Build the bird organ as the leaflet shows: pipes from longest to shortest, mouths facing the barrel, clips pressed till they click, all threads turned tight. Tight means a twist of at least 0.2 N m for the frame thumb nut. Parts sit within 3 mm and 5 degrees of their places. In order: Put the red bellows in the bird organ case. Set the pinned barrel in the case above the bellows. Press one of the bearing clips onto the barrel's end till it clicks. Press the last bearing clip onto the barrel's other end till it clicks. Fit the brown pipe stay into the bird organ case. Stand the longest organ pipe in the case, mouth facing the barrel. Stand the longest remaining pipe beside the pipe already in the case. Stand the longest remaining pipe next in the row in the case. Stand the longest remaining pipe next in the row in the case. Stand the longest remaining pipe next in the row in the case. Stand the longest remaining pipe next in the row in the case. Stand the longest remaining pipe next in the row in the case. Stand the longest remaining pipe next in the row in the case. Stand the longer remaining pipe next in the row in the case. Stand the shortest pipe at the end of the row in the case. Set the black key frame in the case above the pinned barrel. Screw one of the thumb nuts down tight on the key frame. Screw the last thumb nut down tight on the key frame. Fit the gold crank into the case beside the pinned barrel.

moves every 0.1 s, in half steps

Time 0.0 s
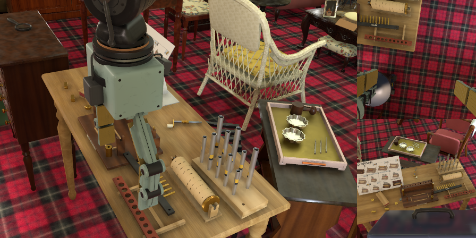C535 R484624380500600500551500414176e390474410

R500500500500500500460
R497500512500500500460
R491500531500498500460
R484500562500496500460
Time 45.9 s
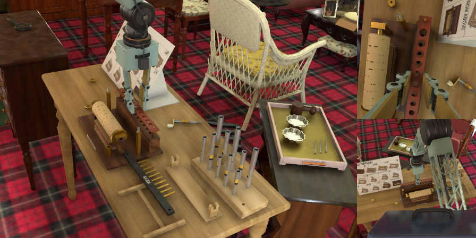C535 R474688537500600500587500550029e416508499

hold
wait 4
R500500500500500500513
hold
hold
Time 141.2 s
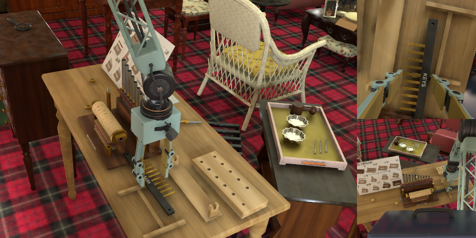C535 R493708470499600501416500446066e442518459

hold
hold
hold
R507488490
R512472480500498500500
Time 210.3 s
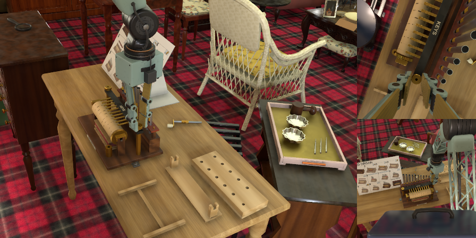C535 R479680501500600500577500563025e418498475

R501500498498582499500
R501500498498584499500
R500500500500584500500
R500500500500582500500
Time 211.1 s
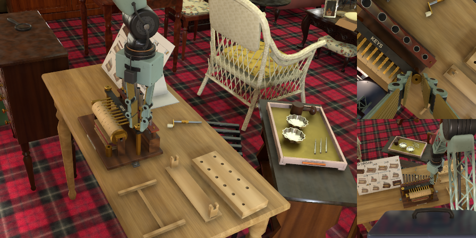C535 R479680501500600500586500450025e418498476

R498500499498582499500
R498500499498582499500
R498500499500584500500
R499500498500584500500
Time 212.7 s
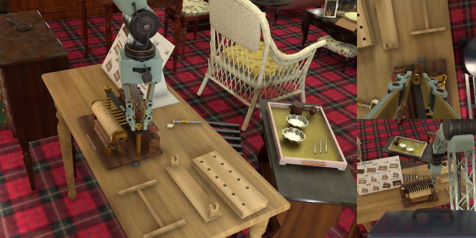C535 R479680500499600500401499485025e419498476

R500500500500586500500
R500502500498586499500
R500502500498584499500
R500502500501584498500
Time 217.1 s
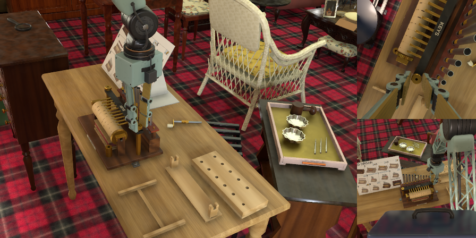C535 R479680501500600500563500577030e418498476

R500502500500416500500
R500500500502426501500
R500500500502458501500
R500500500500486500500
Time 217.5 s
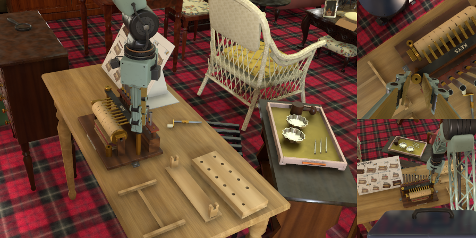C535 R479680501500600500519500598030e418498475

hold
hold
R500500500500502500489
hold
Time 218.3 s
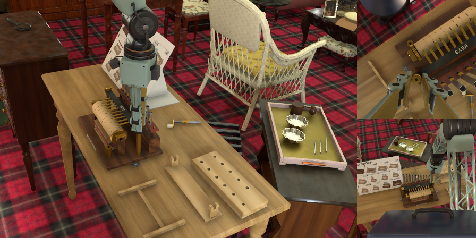C535 R479680501500600500521500598025e418498476

R500500500500568500500
R500500500500580500500
R500500500500582500500
R500500500500584500500
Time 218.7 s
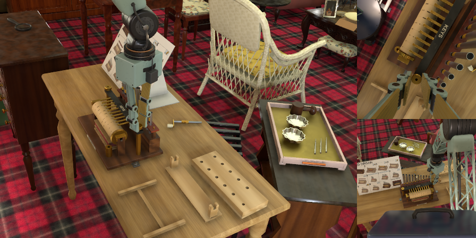C535 R479681501500600500568500573025e418498476

R500500500500584500500
R500500500500584500500
R500500500500582500500
R500500500498582499500
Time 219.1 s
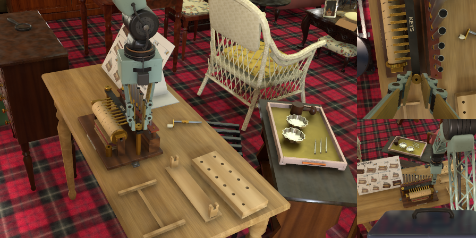C535 R479681501500600500598500521025e418498476

R500500500498584499500
R500500500500584500500
R500500500502584499500
R501500498501582498500
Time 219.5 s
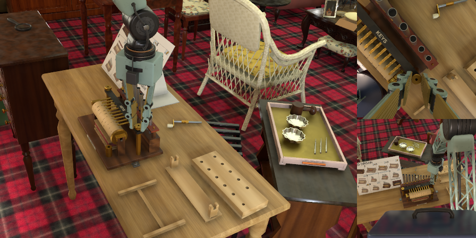C535 R479681501500600500592500462025e418498475

R501500498498582499500
R500500500498582501500
R500500500500584500500
R500500500501584498500
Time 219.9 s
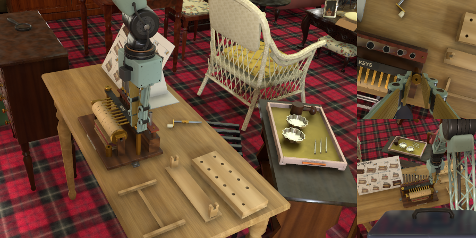C535 R479681501500600499555499416025e418498476

R500500500501584498500
R500500500500582500500
R500500500499584502500
R500500500500584500500
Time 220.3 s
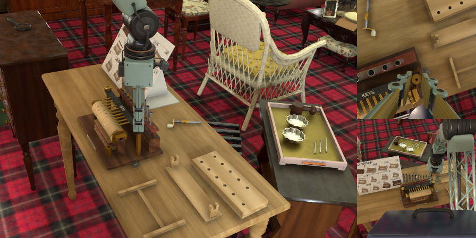C535 R479681501499600499497499400025e419498476

R500500500501582498500
R500500500501582498500
R500500500499584502500
R500500500499586502500
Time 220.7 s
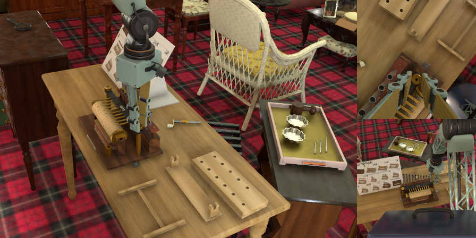C535 R479681501500600499441499419025e418498476

R500500500500586500500
R500500500501586498500
R500500500501586498500
R500500500500586500500
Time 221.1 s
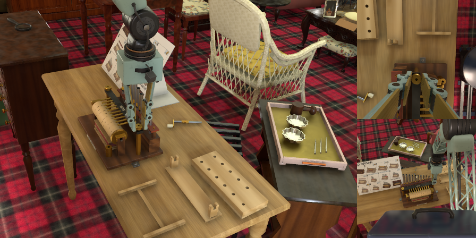C535 R479681501500600500405499470025e419498476

R500500500500586500500
R500500500500586500500
R500500500500586500500
R500500500500588500500
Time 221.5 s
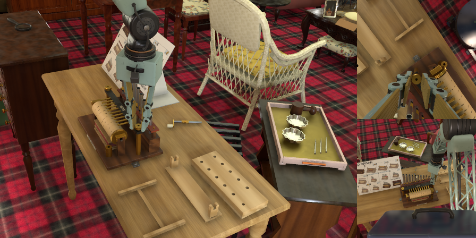C535 R479681500499600500405499531025e419498476

R500500500500586500500
R500502500498584499500
R500502500498574499510
R500500500500542500505
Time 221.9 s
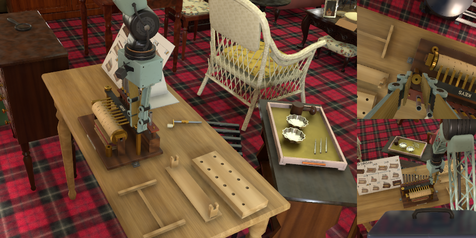C535 R479681501499600499439500579025e419498476

R500500500501514498500
hold
R500500500500490500500
R500500500500458500500
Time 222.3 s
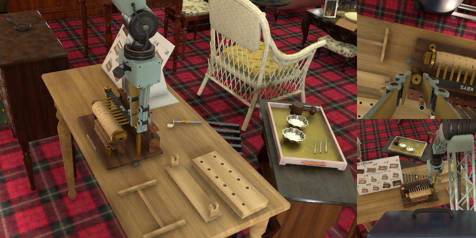C535 R479681501500600500443500582030e418498476

R500500500500430500500
R500500500500416500500
R500500500499414502500
R500502500499414502500
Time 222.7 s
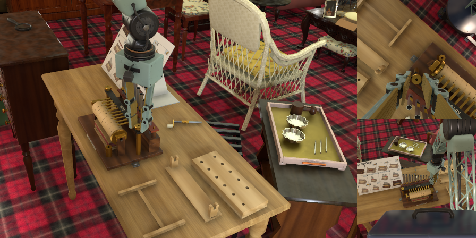C535 R479681500500600499408500539030e419498476

R500500500500414500500
R500500500502414501500
R500500500502414501500
R500500500500414500500
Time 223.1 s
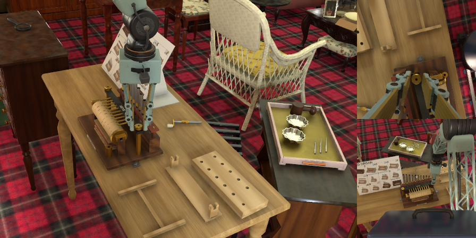C535 R479681501500600500402500478030e419498476

R500500500500414500500
R500498500500412500500
R500500500500414500500
R500500500500416500500
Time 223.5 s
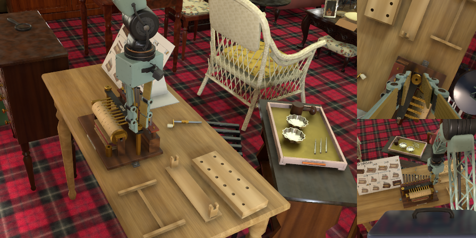C535 R479681500500600500434500425030e418498476

R500500500500416500500
R500502500500416500500
R500500500500418500500
R500500500500416500500
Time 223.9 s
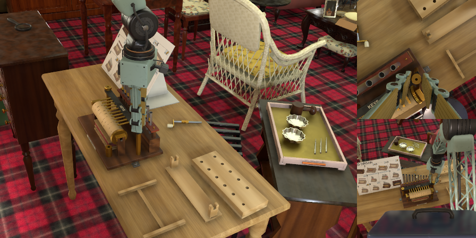C535 R479681501500600500489500401030e418498476

R500500500499416502500
R500500500499418502500
R500500500500418500500
R500500500500416500500
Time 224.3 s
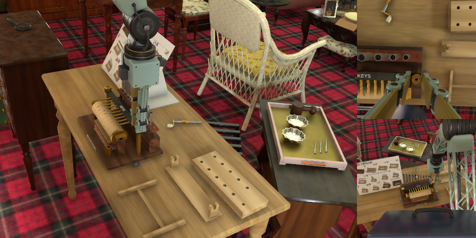C535 R479681500500600499547500412030e419498476

R500500500500416500500
R500500500500418500500
R498500499500418500500
R500500500500416500500
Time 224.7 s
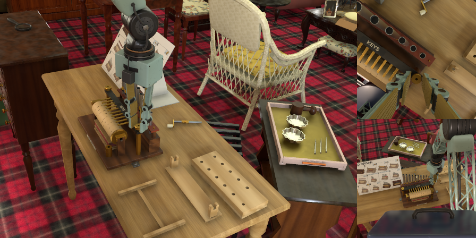C535 R479681500500600499589500454030e418498476

R502500501500416500500
R500500500500418500500
R500500500500418500500
R500500500500416500500
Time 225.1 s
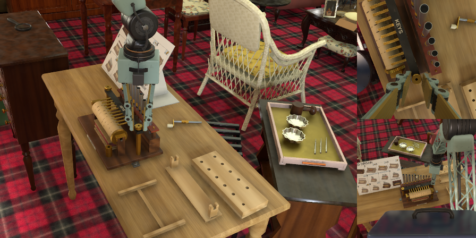C535 R479681501500600499599500513030e418498476

R500500500500416500500
R500500500499418502500
R500500500499418502500
R500500500502416501500
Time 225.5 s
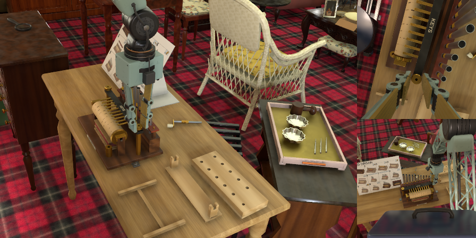C535 R479681501500600499574501567030e419498476

R500500500502416501500
R500500500500418500500
R500500500500428500500
R498498499500456500500
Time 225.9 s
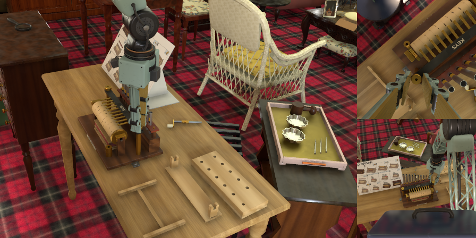C535 R479681501500600500525500597030e419498476

hold
hold
hold
R502502501500502500489
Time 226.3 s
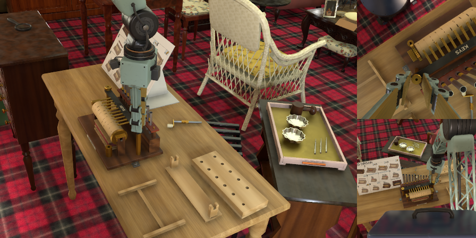C535 R479681501500600500519500598030e418498476

hold
R500500500500500500500
hold
hold
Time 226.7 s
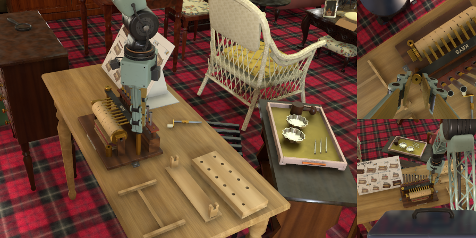C535 R479681501500600500519500598025e419498476

hold
R500498500500510500500
R500498500500540500500
R500498500500568500500
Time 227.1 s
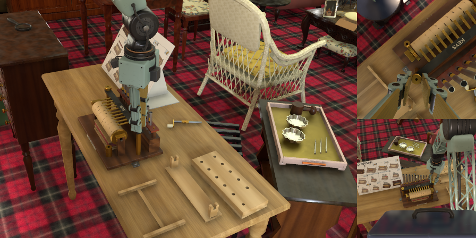C535 R479681501500600500537500593025e419498476

R500498500500582500500
R500498500500584500500
R500498500500582500500
R500498500500582500500
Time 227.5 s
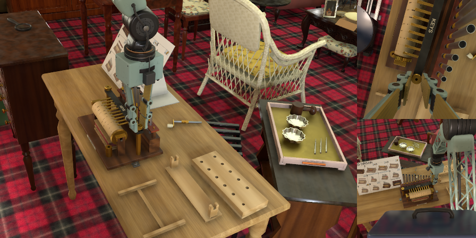C535 R479681500500600500583500556025e419498476

R500498500500584500500
R500498500498584499500
R500498500498584499500
R500498500500582500500
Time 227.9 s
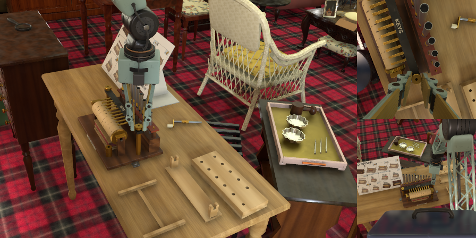C535 R479681500500600499600500498025e419498476

R500500500502582499500
R500500500501582498500
R500500500498582499500
R500500500498584501500
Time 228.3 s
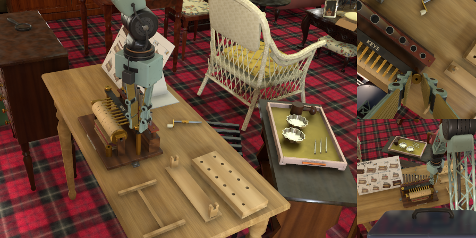C535 R479681500500600499582499442025e418498476

R500500500500584500500
R500500500501582498500
R500500500501582498500
R500500500500584500500
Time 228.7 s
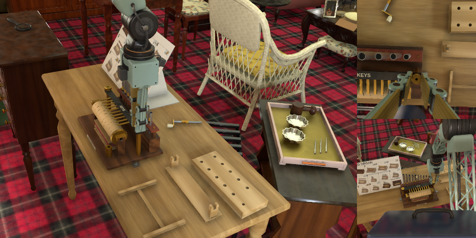C535 R479681501500600499534499406024e419498476

R502500501500584500500
R500500500500582500500
R500500500501584498500
R500500500500586500500
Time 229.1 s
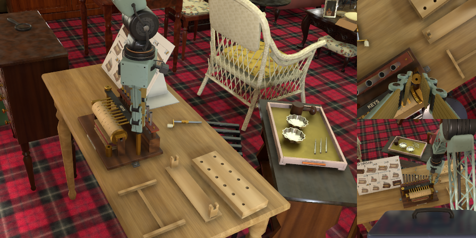C535 R479681501500600500474500403024e419498476

R500500500498586499500
R501500498500586500500
R501500498500586500500
R501500498500586500500
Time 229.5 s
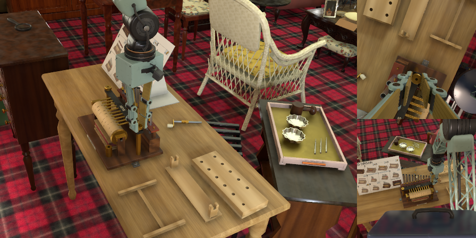C535 R479681501499600500423499436024e419499476

R500500500498588499500
R501500498498586499500
R501500498500586500500
R501500498500586500500
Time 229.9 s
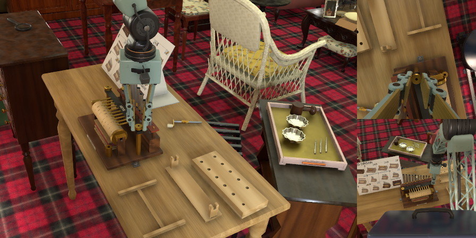C535 R479681501499600500400499494024e419499476

R501500498498588499500
R501500498498586499500
R499500498501586498500
R499500498501586498500
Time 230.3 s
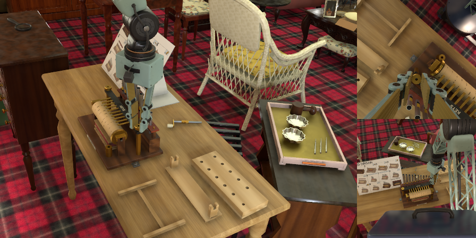C535 R479681501500600500416500554024e419499476

R498500499498586499500
R500500500498572501510
R498500499500540500507
hold
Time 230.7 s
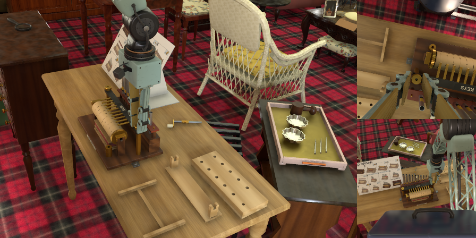C535 R479681500500600500444500583034e419498476

R500500500500500500500
R502500501500486500500
R500500500499456502500
R500500500500430500500
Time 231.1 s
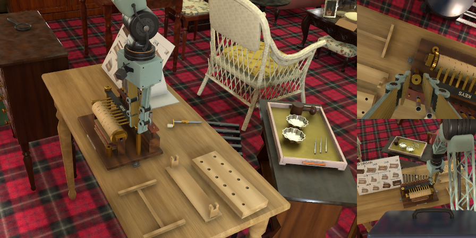C535 R479681500499600500428500570031e419499476

R500500500500416500500
R500500500500414500500
R500500500500414500500
R500500500499414502500
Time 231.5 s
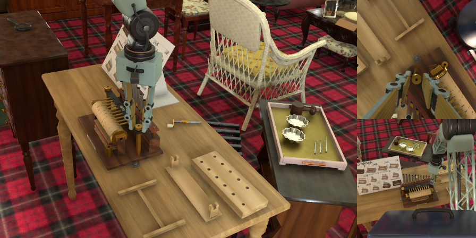C535 R479681501500600499401500515031e419498476

R501500498499414502500
R500500500500414500500
R500500500502414501500
R500498500500414500500
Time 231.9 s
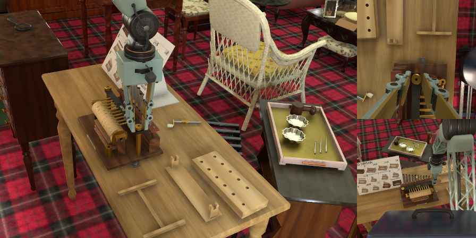C535 R479681500500600500411499454031e419499476

R501500498500414500500
R500500500500414500500
R500500500500412500500
R500500500499412502500
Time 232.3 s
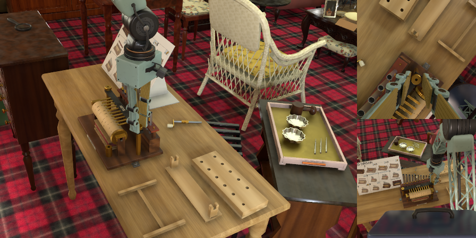C535 R479681500500600499455499411031e419498476

R500500500499414502500
R500500500500416500500
R500500500500418500500
R500500500500418500500
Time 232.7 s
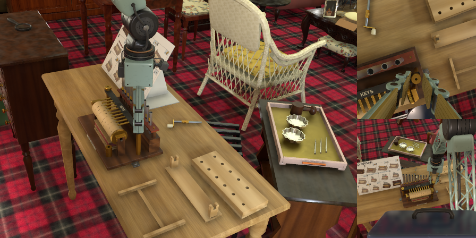C535 R479681500500600499515499401031e419498476

R502502501500416500500
R500500500500416500500
R500500500499418502500
R500500500499418502500
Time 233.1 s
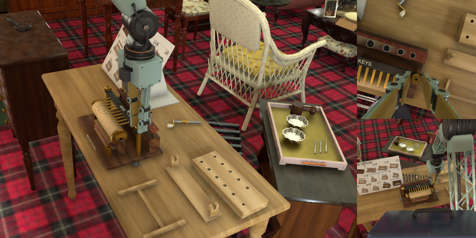C535 R479681500500600499568499427031e419498476

R500500500502416501500
R500500500502416501500
R501500498500418500500
R500500500500418500500
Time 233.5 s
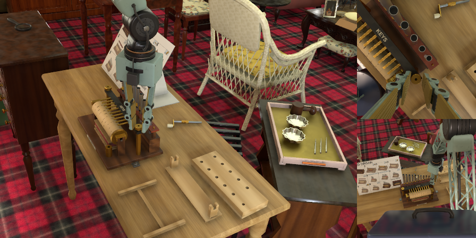C535 R479681500500600499598500479031e419499476

R498498499500416500500
R500498500500416500500
R502502501500418500500
R500502500500418500500
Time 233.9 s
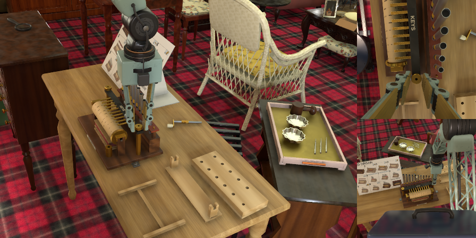C535 R479681500500600500592500538031e419498476

R501500498500438500500
R500500500500470500500
hold
R500500500
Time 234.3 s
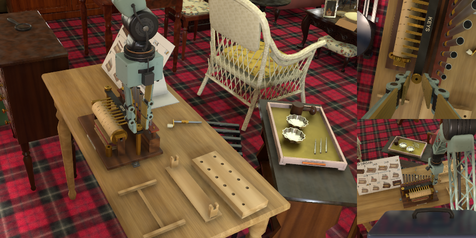C535 R479681500500600500582500557031e419498476

R500500500500502500479
hold
R500500500
hold
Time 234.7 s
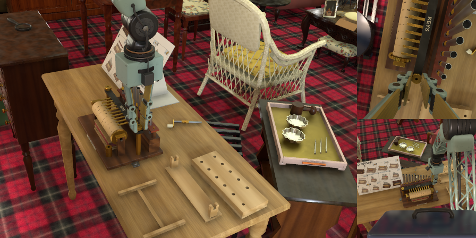C535 R479681500500600500583500556023e419498476

hold
R500500500500520500500
R500500500500552500500
R500500500500576500500
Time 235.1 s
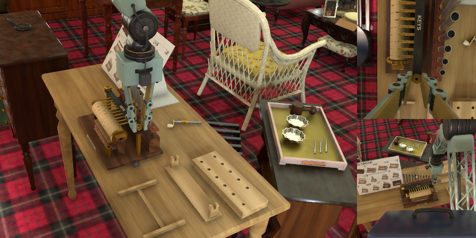C535 R479681500500600500594500535023e419498476

R500500500500584500500
R500500500500582500500
R500500500500582500500
R502500501500582500500
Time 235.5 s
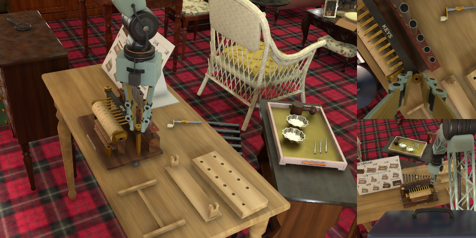C535 R479681500500600500597500475023e419498476

R502500501501584498500
R502500501501584498500
R502500501501584498500
R502500501500582500500
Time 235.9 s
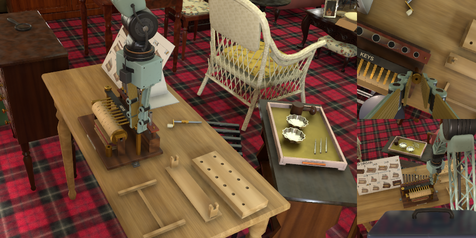C535 R479681500500600500566500424023e419498476

R502500499500582500500
R502500499501584498500
R502500499501584498500
R502500499498582499500
